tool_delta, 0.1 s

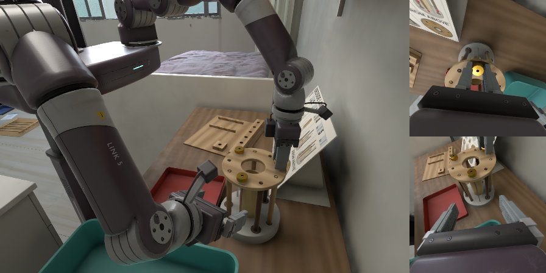R 15 372 333, 47 57 68, 82 1 -57, 94. L 179 370 481, 0 100 1, -14 1 -99, 26. Base. Camera 598, -2 52 86, 100 4 0

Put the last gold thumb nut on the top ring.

R500500500500500500500 L501501501500500535474 B500500500
